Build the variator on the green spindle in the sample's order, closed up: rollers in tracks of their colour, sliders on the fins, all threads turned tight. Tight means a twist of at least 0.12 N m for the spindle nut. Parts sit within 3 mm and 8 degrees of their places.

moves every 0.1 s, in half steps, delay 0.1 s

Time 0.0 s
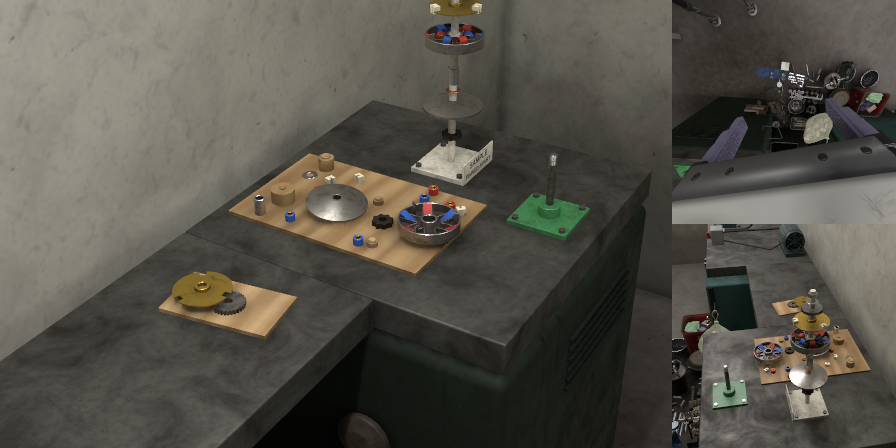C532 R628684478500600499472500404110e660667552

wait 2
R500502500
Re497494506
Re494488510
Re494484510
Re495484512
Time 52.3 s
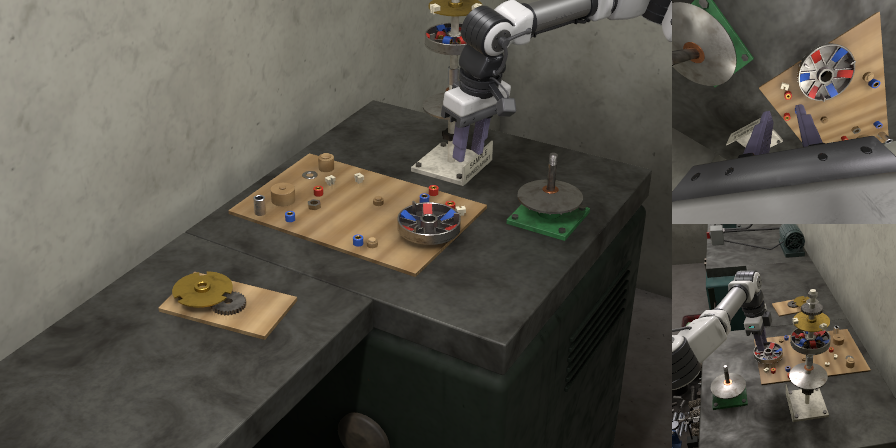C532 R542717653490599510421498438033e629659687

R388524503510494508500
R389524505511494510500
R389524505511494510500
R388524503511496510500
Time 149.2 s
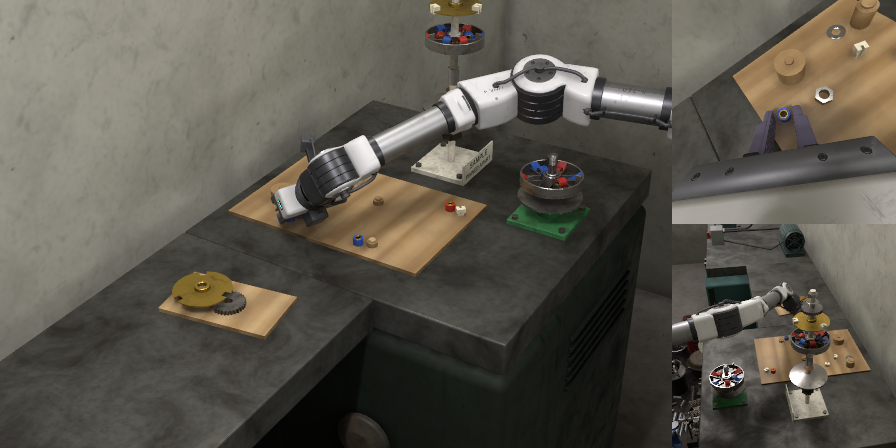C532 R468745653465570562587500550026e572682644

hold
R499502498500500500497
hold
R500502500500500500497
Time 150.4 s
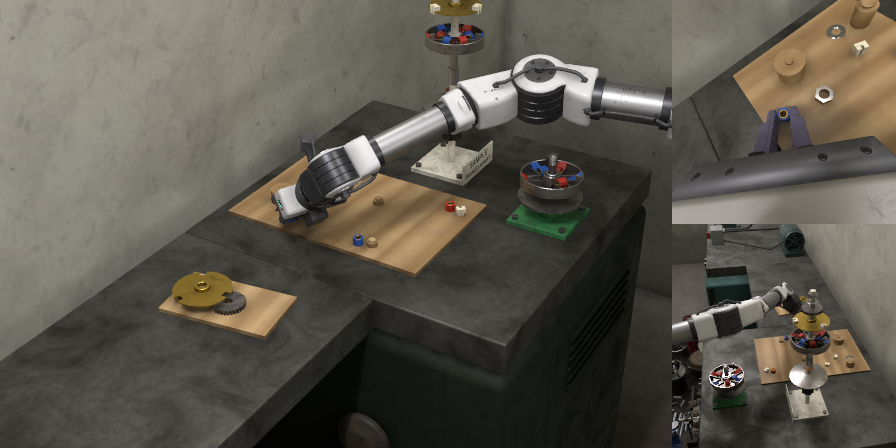C532 R468745652465571561587500550017e572682644

R550470487470496473500
R569484480461496465500
R578496479455494459500
R582498477452492459500
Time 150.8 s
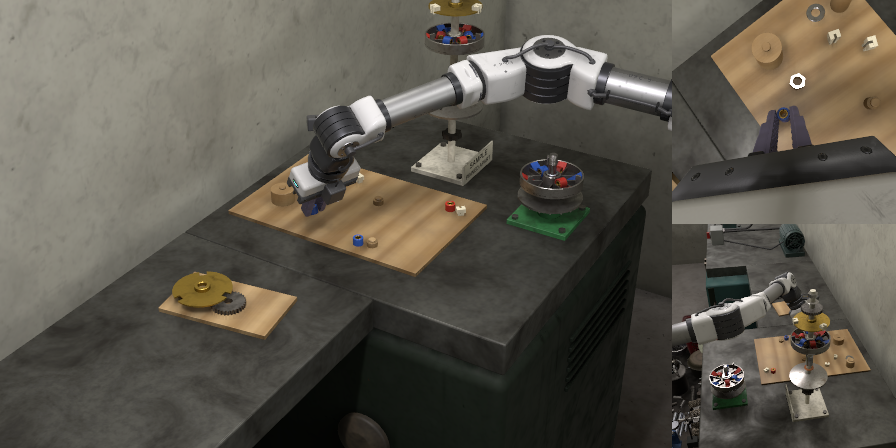C532 R480740649481589541585494553017e576677652

R583500475451494460500
R583500475451494460500
R583500475450492462500
R583500475450492462500
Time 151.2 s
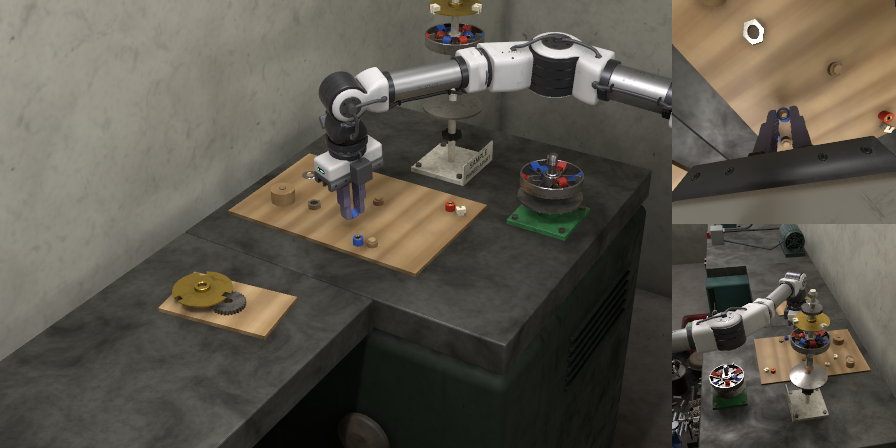C532 R498739644508599506579490560017e581679660

R584502476450494462500
R582504477448494463500e517536525
R580508478449494465500e516530523
R576510479451494468500e515524521
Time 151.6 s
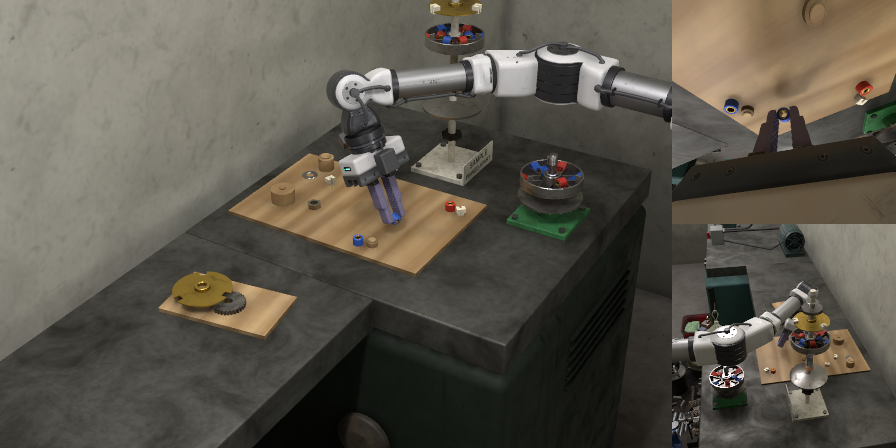C532 R516740639534590471574494567017e585685666

R562510482459496473500e515518517
R544508488469498479500e508512509
R524504493483498487500
hold
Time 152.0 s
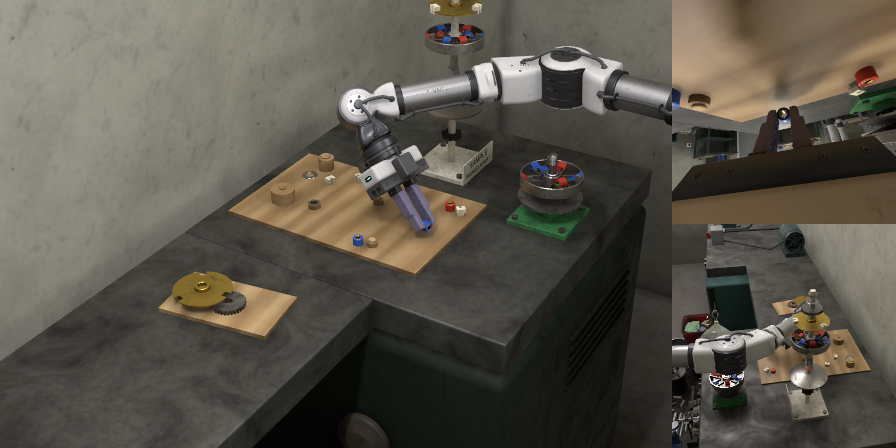C532 R527742635548573451572500570017e588689670

R502500499
hold
hold
R498504501
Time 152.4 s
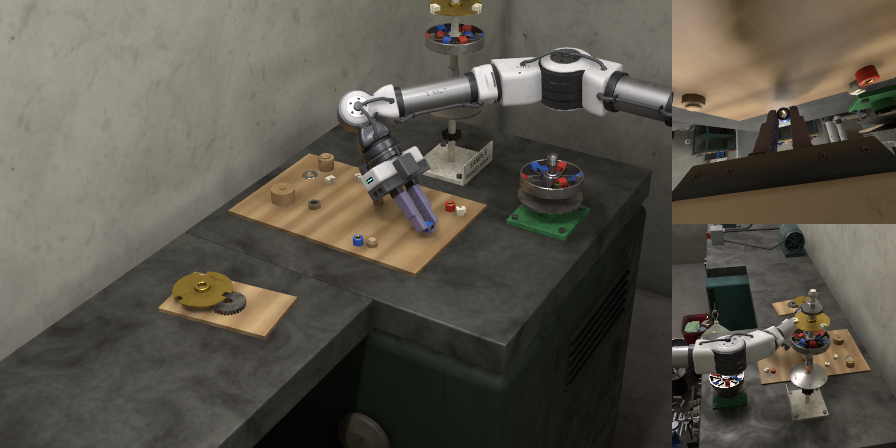C532 R528742635550571450571500570017e588690670

R500508500
R500510500
R500508500
R500506500
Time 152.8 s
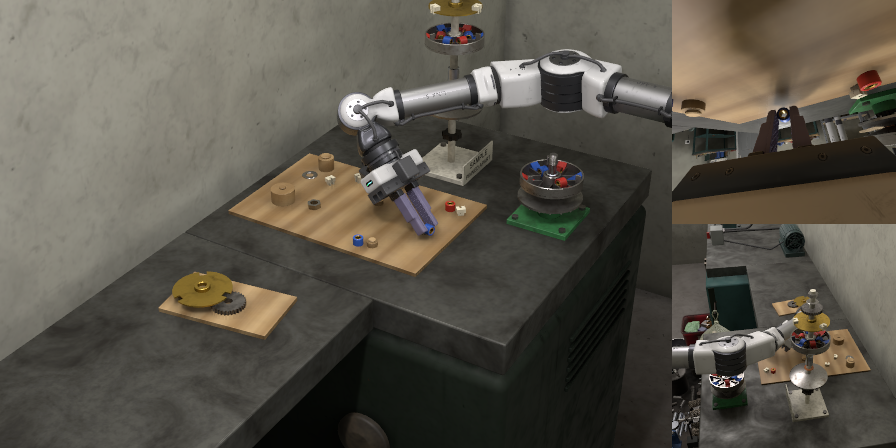C532 R528743635550571450571500570017e588690670

R500506500
R500506500
R500508500
R500508500
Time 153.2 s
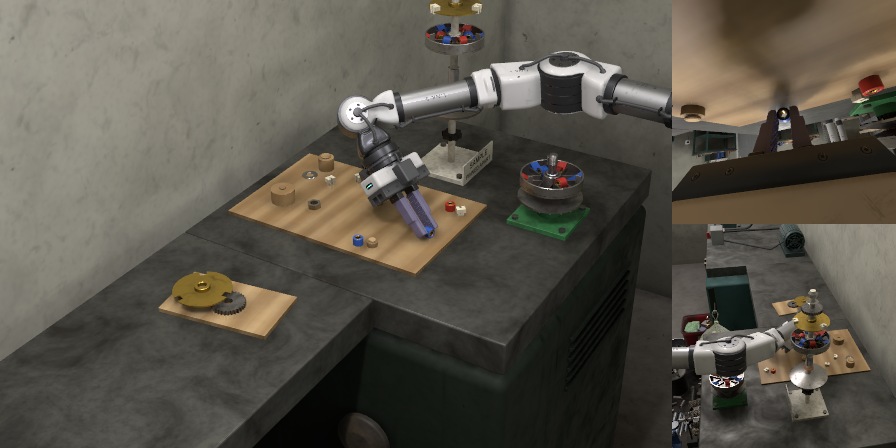C532 R528744635550571450571500570017e588691670

R500500500
hold
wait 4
R500500500500500500510
hold
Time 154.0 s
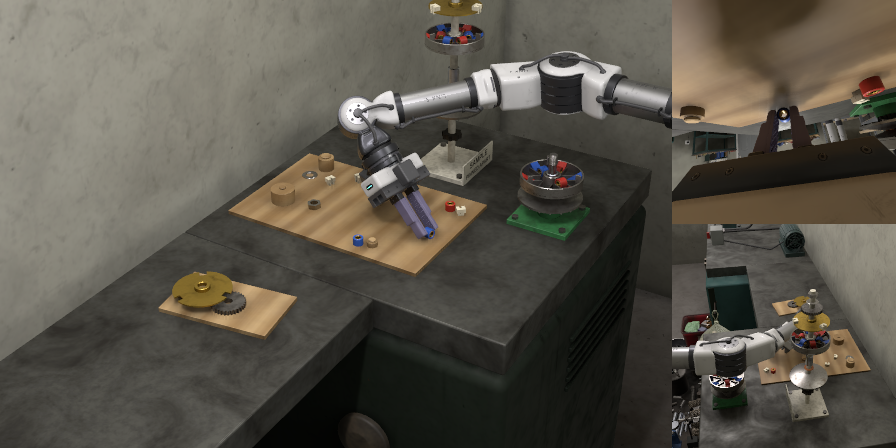C532 R528745635550571450571500570017e588691670

hold
hold
hold
R500490500500496507500
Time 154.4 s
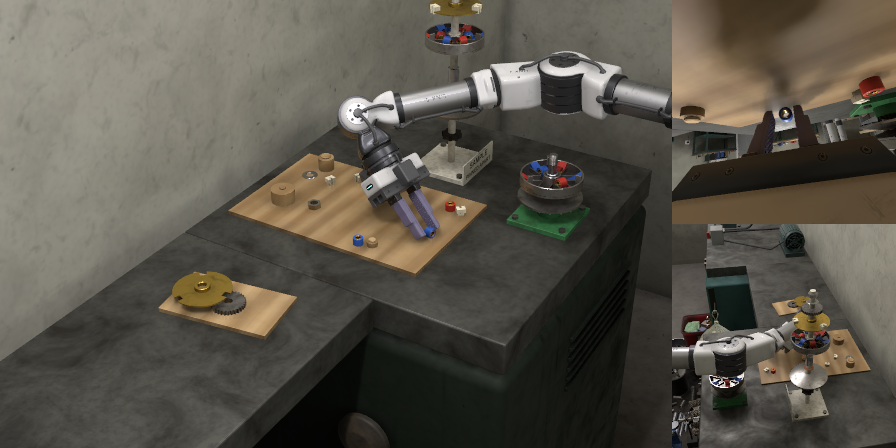C532 R528745635550571450571500570027e588691670

R500478500497488515500
R501476502496476525500
R501484502496464537500
R501490502497458541500
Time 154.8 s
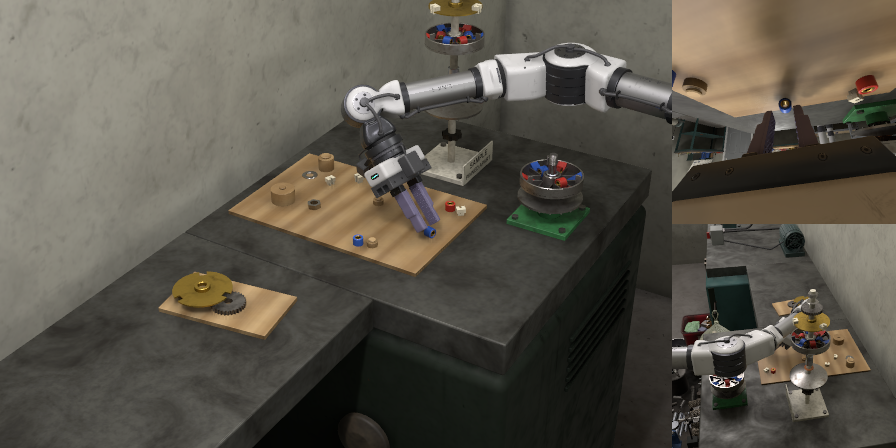C532 R528741635545577455560511579027e590688672

R501494502498454543500
R501496502499450542500
R501496502500450539500
R499496503502448536500
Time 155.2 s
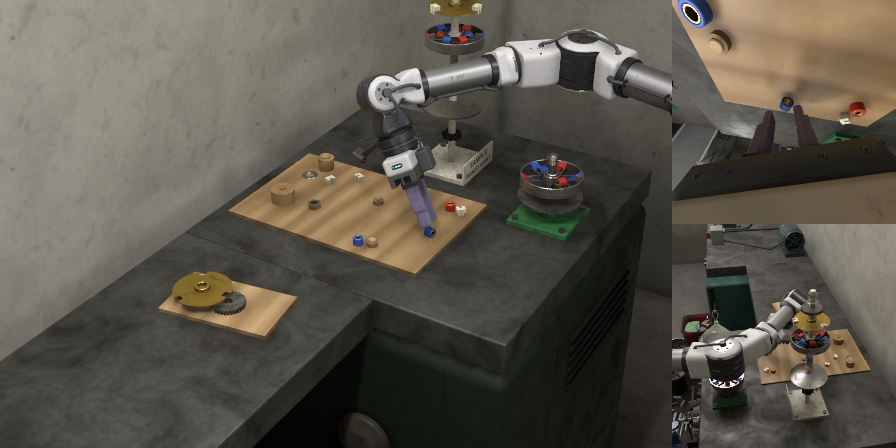C532 R528740635533589468522526594027e596685678

R500498504504448535500
R499500503508446533500
R499500503509446532500
R501498502510444529500
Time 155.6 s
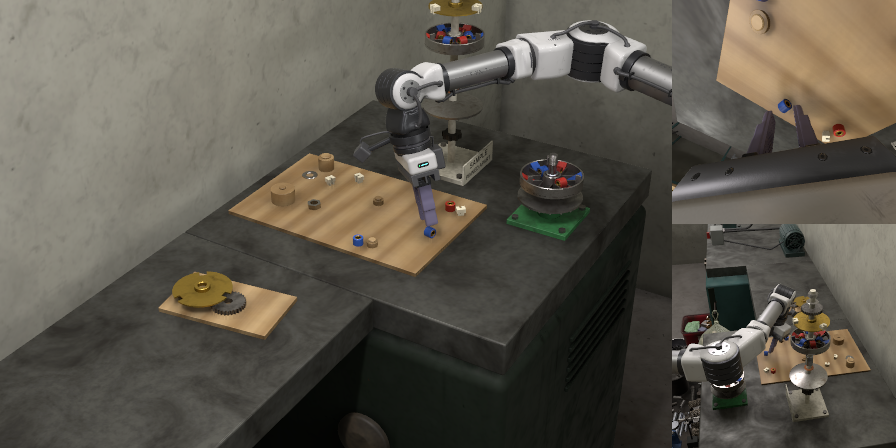C532 R528739636518597482477522595027e600682681

R501498502514444527500
R499498503516446523500
R499498503516452519500
R499500503510468513500
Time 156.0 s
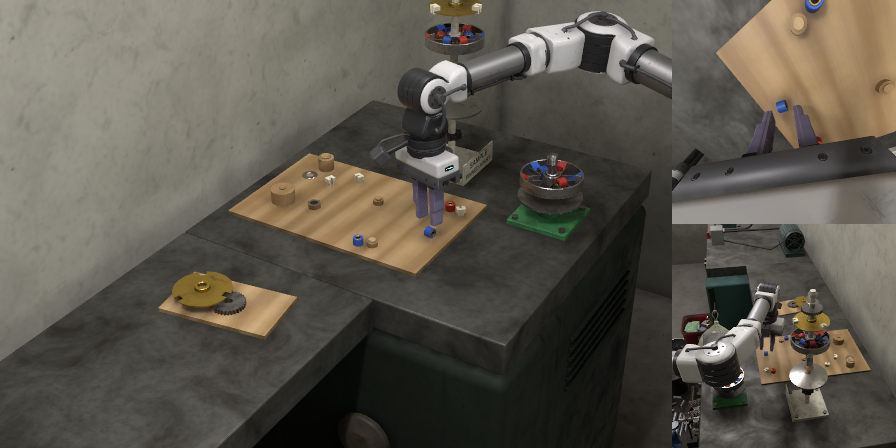C532 R528739636504600497438504578027e604679683

R500500500503486505500
hold
hold
R506510499
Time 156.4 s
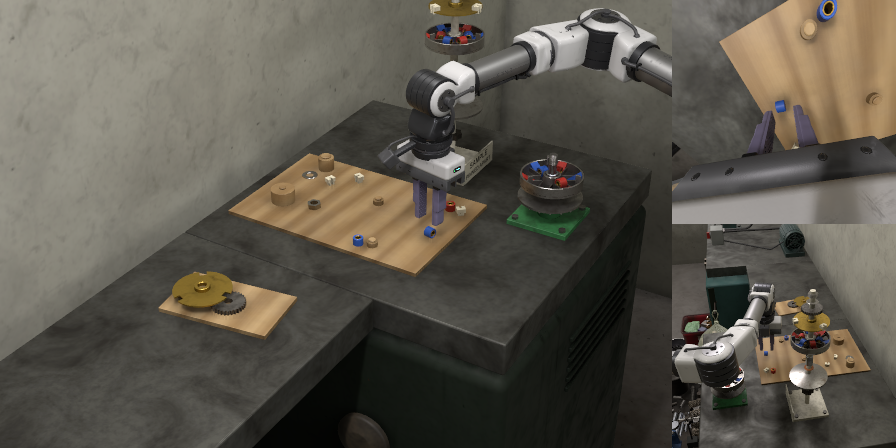C532 R528739637500600500429500571027e605678684

R511522498
R508526498
R502520499
R500512500
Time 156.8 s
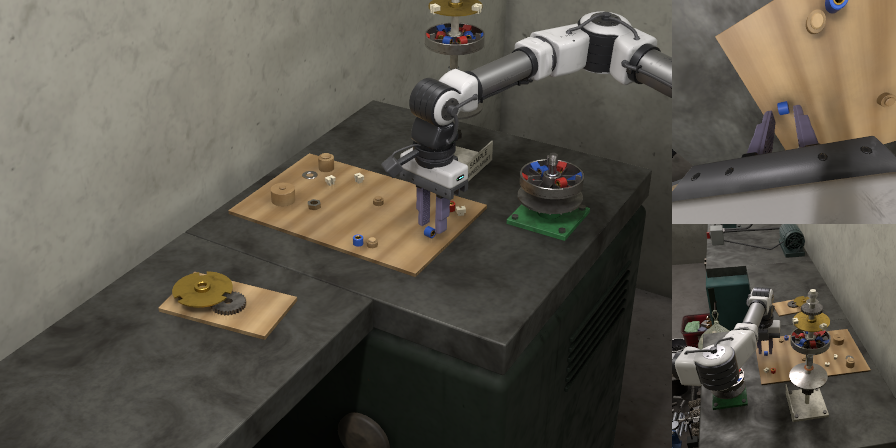C532 R530742636500600500430500571027e606680685

hold
hold
R500500500502500499497
hold
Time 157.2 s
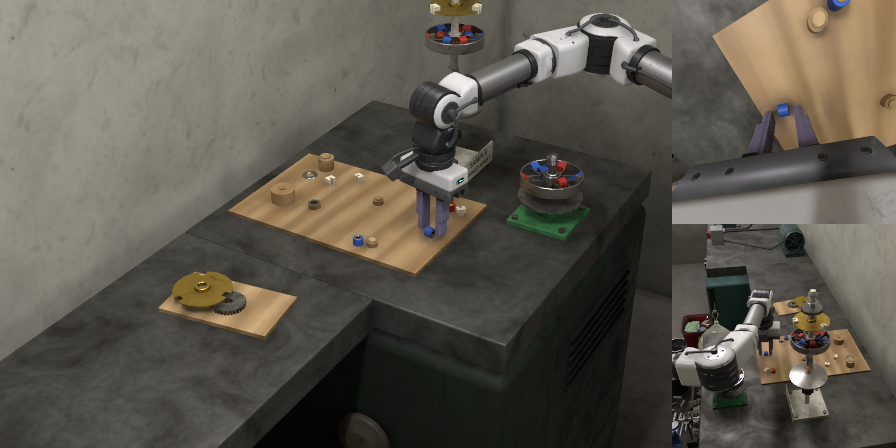C532 R530744636500600500430500571027e606680685

hold
hold
hold
R500500500500500500497
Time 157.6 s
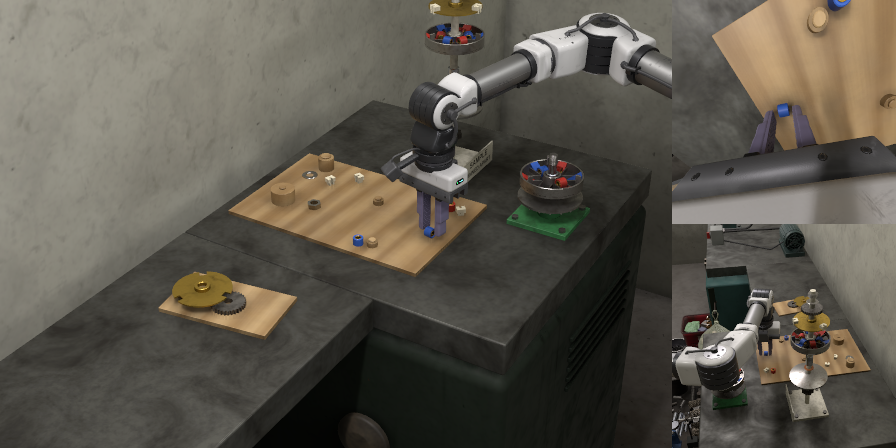C532 R530744636500600501430500571024e605680685

hold
R500500500500500500497
hold
R500500500500500500497
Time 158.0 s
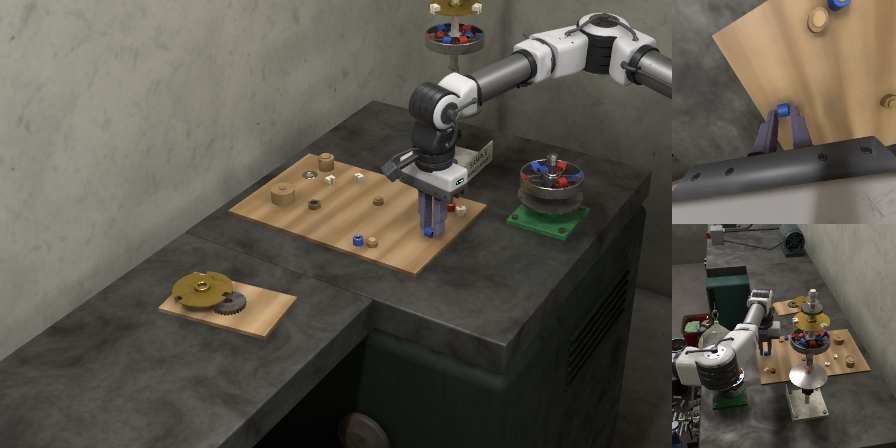C532 R530744636500600501430500571018e605680685

hold
R500500500500500500497
hold
R500500500500500500497
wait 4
R511476503500504500500
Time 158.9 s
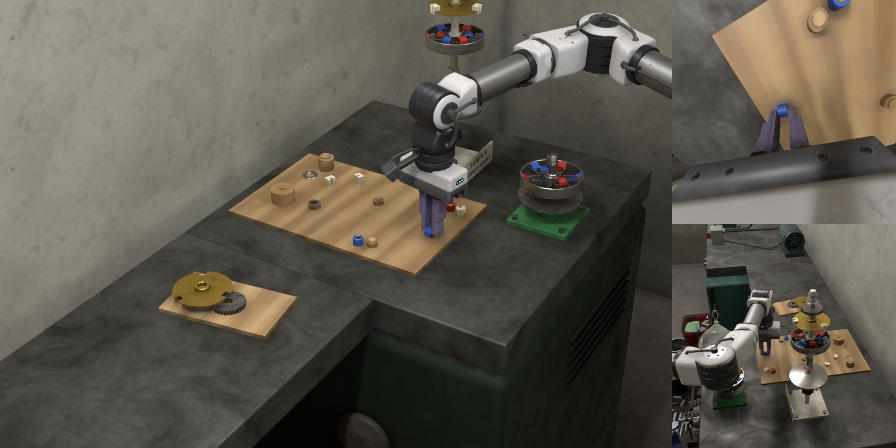C532 R530744636500600501430500571013e605680685

R527452507498510501500
R555442514498520501500
R578446519500530500500
R588448520500536500500
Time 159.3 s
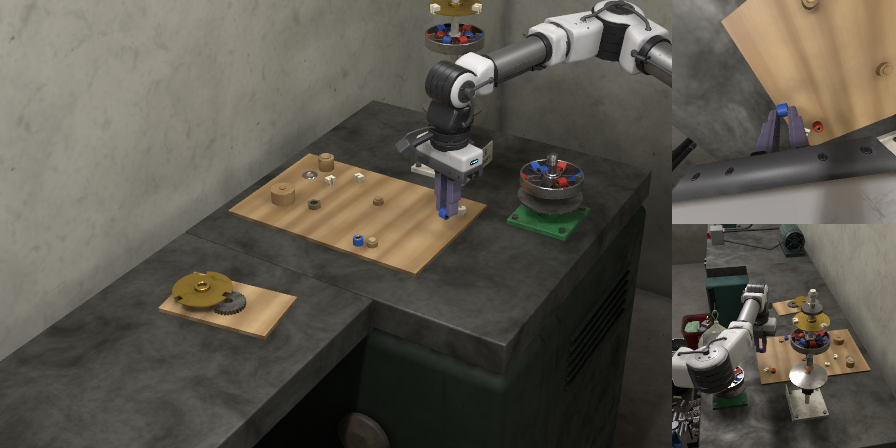C532 R536736638500600500436500577013e611676688

R591448521499536498500
R592448522499536498500
R595450523499536498500
R595452523500536500500
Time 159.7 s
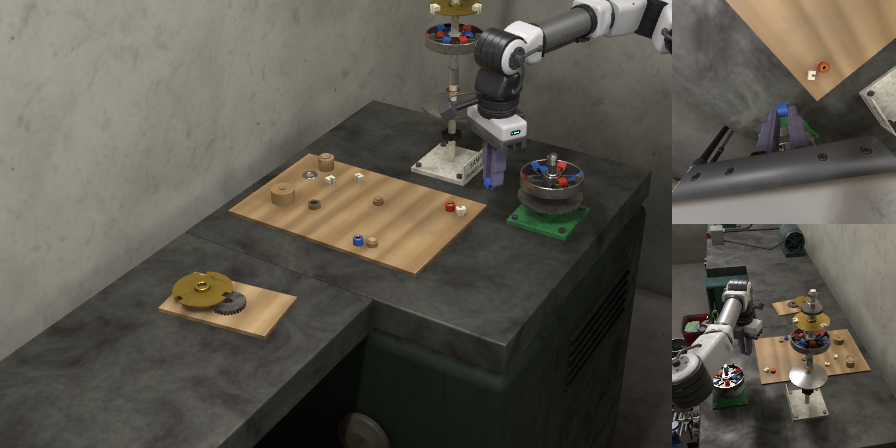C532 R558723643499600500462500592013e630668694

R594452521500538500500e598476509
R597458522499538498500e603482504
R597470522499538498500e607486500
R584500520499534498500
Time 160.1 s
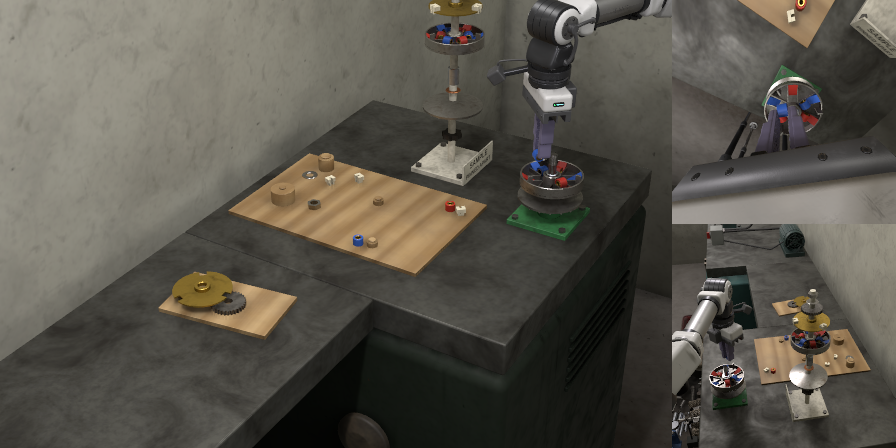C532 R578713648499600500489500599013e652663696

R567530516499526498500
R538542510499516498500
R514538504
R503522501
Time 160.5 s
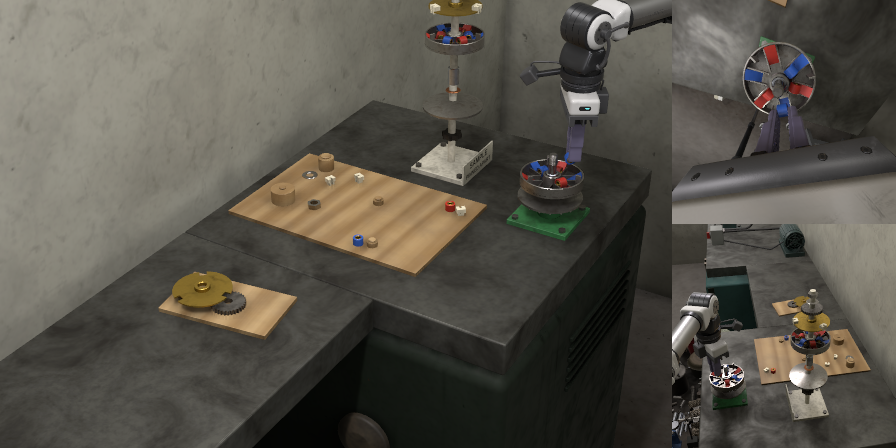C532 R590719651499600499506501600013e669664696

hold
hold
hold
R498504501
R496510500502498499500
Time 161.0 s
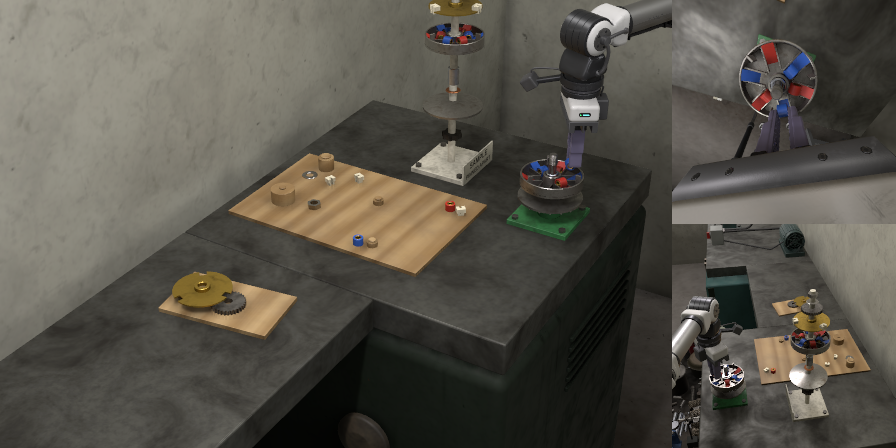C532 R590721651500600499505501600013e669665696

R496512500
R496510500500498500500
R497510499501498502500
R498510501
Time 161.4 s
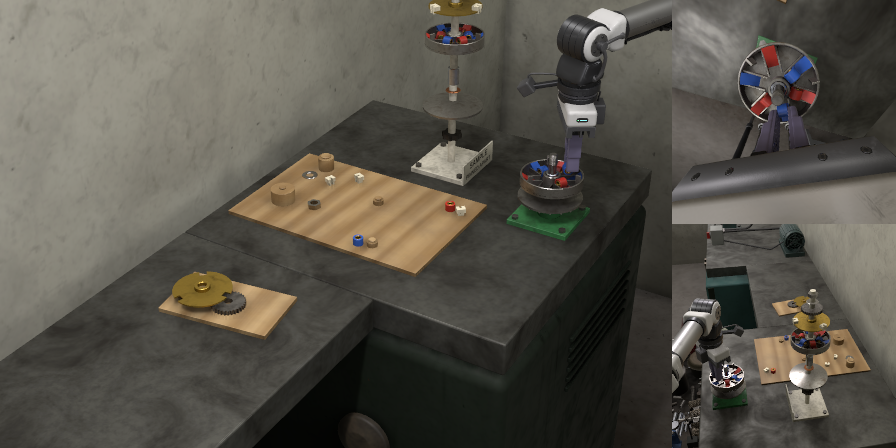C532 R589723651500600500504500600013e667666697

R500510500
R500508500
R500506500
R500506500
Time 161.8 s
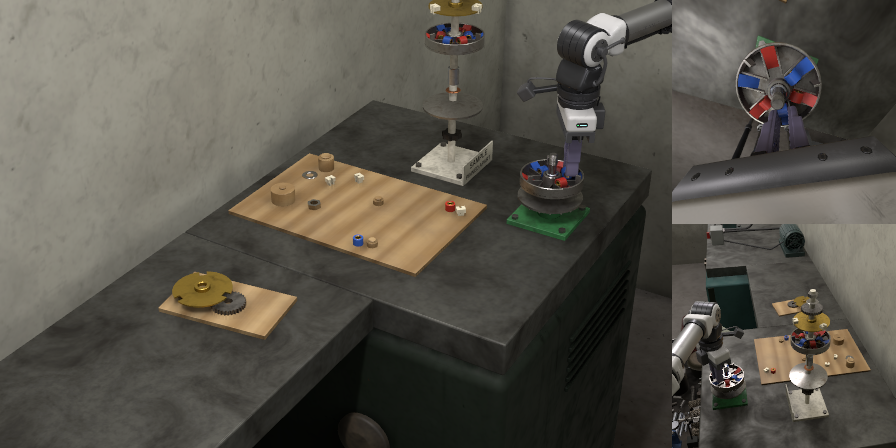C532 R589725651500600500504500600013e667667697

R500506500
R500506500
R500508500
R500508500
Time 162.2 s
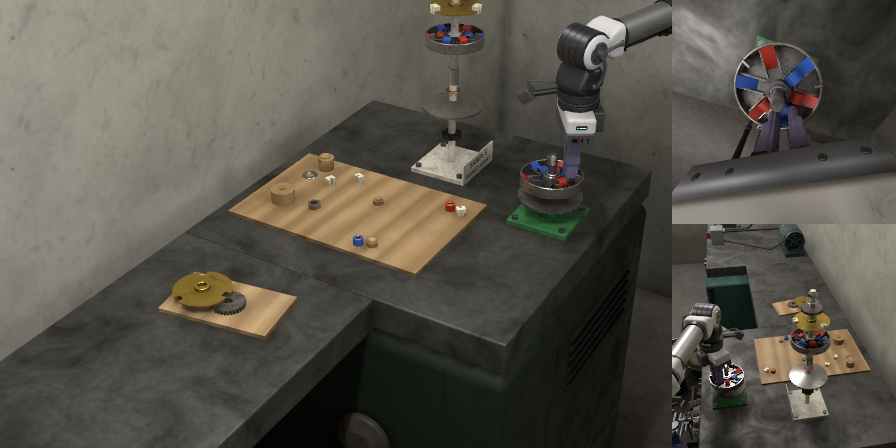C532 R589726651500600501504500600013e667667697

R500506500
R500500500
hold
hold
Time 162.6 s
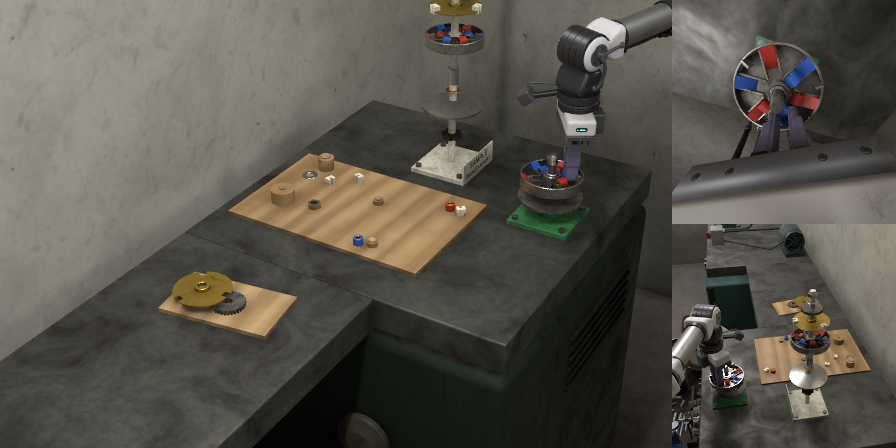C532 R589727651500600500504500600013e667668697

hold
hold
hold
hold
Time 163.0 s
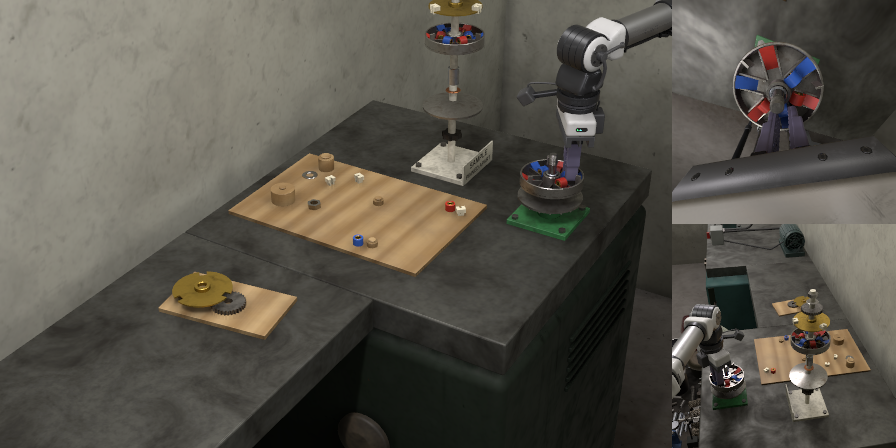C532 R589727651500600500504500600013e667668697

hold
hold
hold
R500500500500500500507
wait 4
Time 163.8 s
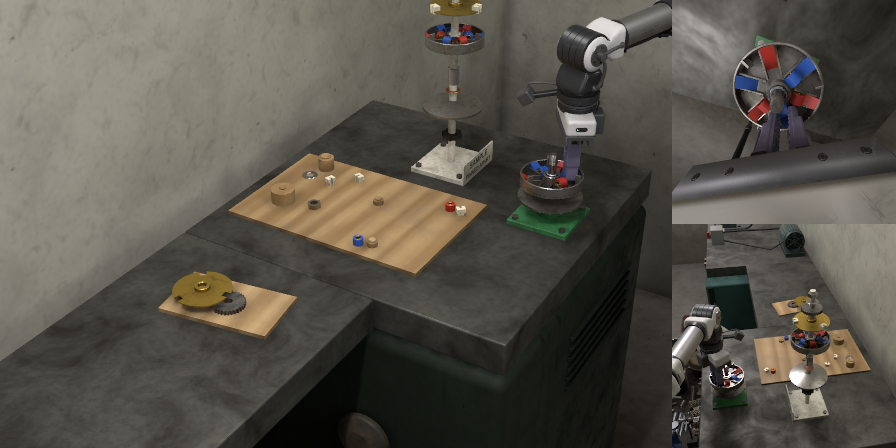C532 R589727651499600500504500600016e667668697

hold
R500498500
R500482500
R500460500
R488442500
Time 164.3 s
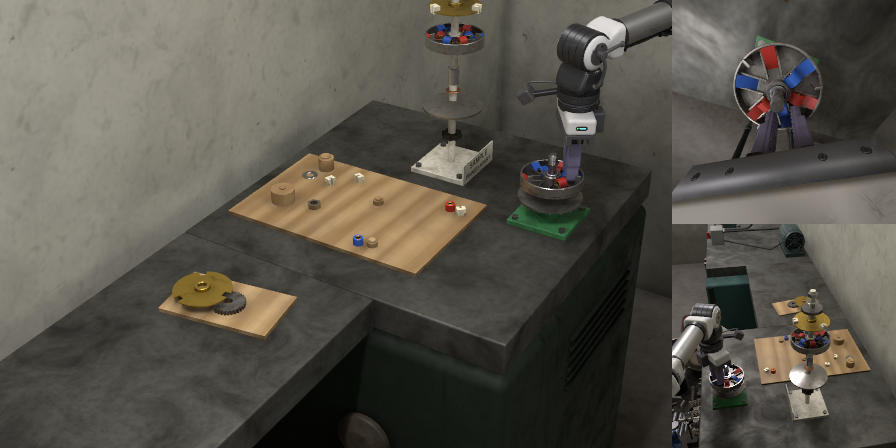C532 R589725651499600500504500600020e667667697

R472432503499504498511
R444456507499508498500
R418494511500510500500
R408526513500512500500
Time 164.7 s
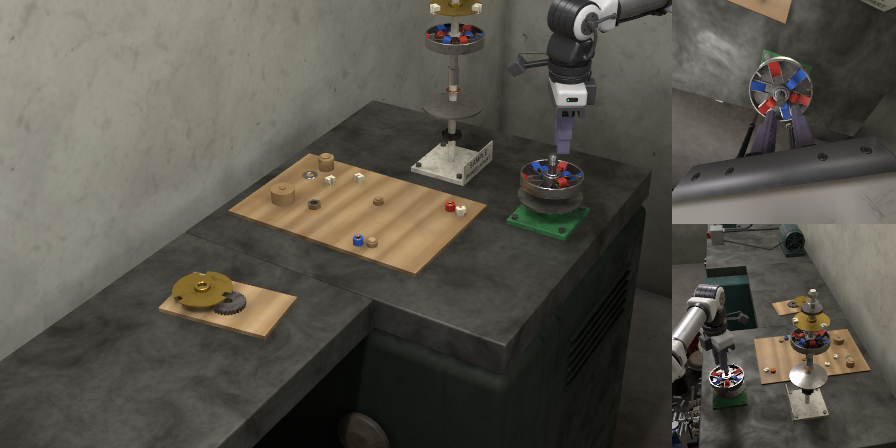C532 R583714652500600500507500600029e661661696

R410542513500512500500
R417552512501512502500
R418558511501512502500
R418560511501512502500
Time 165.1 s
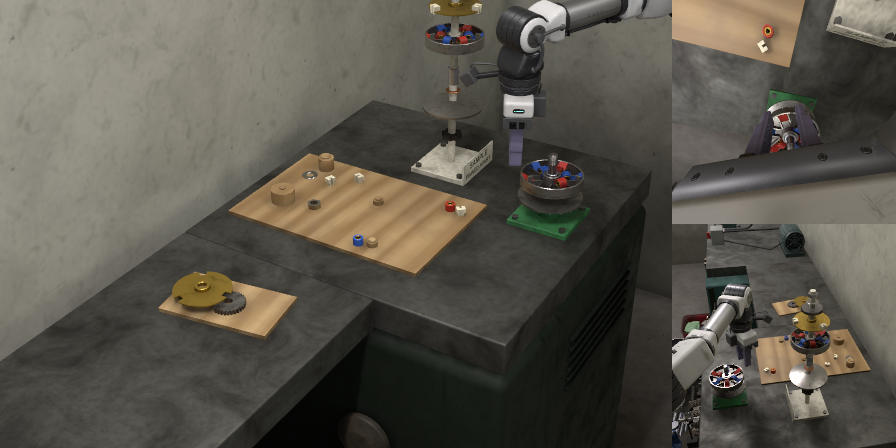C532 R566720654501600500514500599031e644662696

R418558511501510502500
R424554510499510503500
R436548510499508503500
R451536508501506502500
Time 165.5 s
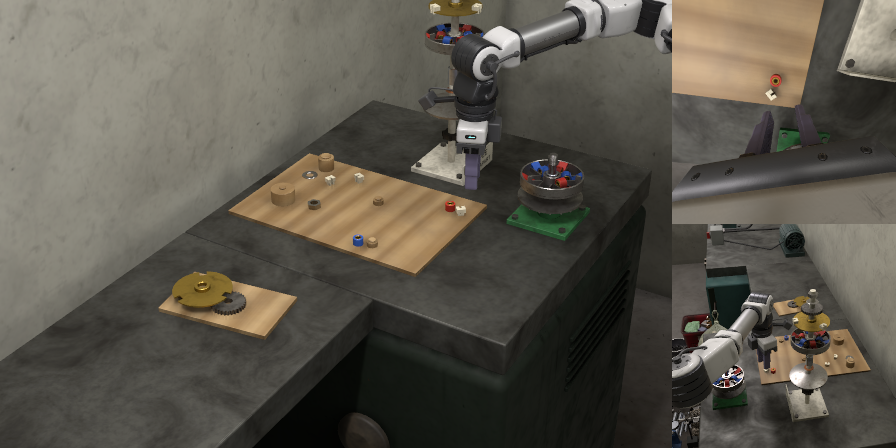C532 R548732656500600500522500597031e629668694

R468524505500504500500
R485512502
hold
hold
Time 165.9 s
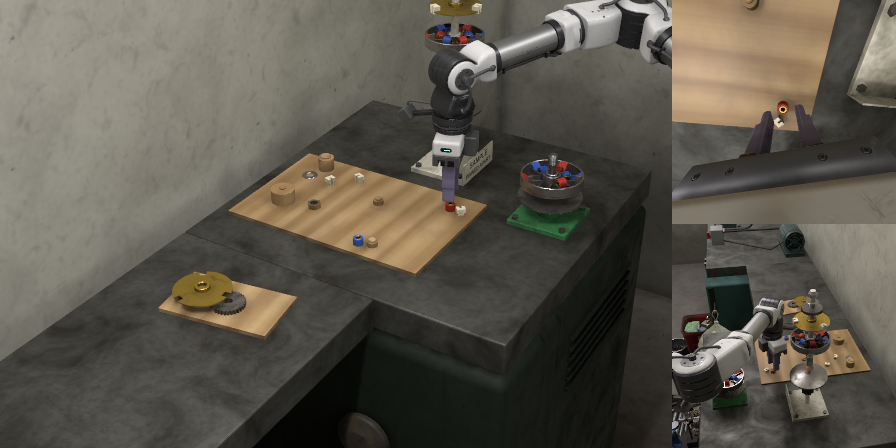C532 R539739658500600500526500596031e622672692

R497514499501502502500
R494526497
R495528496
R497522499
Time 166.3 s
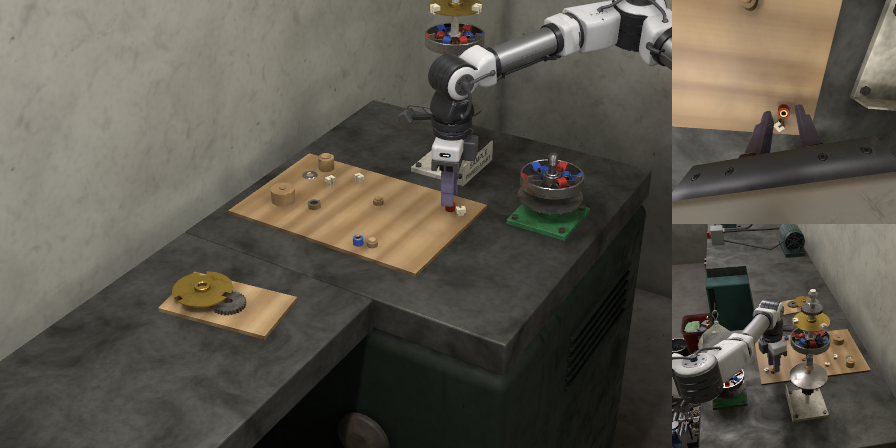C532 R539741658500600500527500596031e621673692

R501514502e502514503
hold
hold
R500500500500500500497
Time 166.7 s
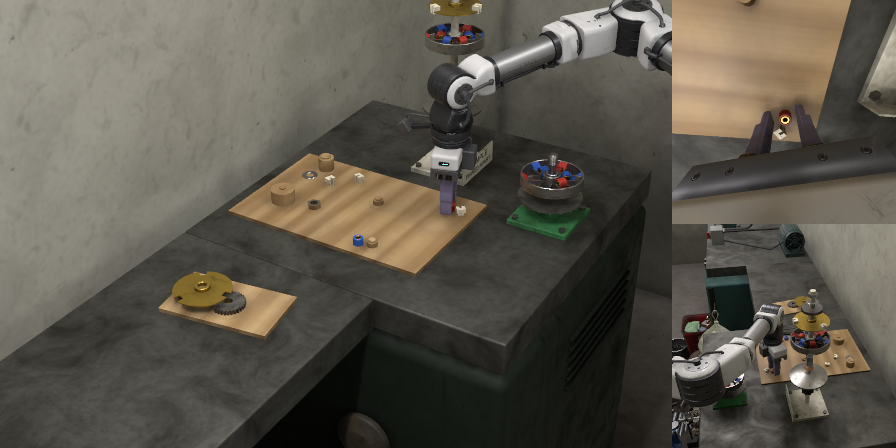C532 R538745657499600500527500596031e621676692

hold
hold
R500500500500500500497
hold
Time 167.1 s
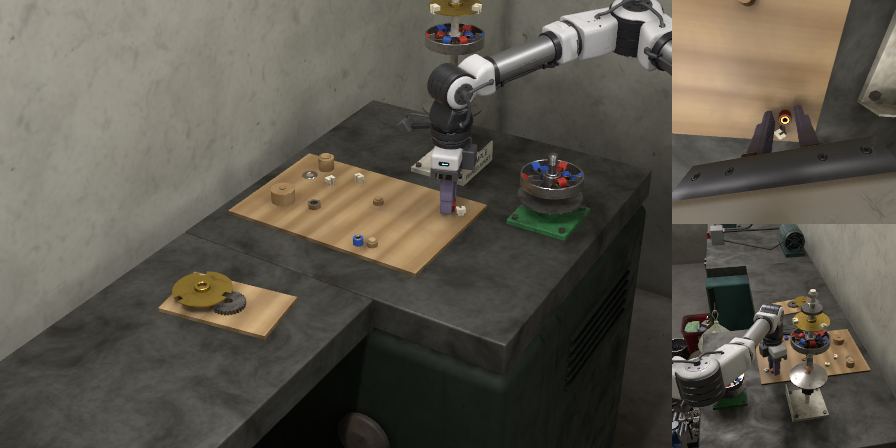C532 R538745657499600500527500596025e621676692

R500500500500500500497
hold
R500500500500500500497
hold
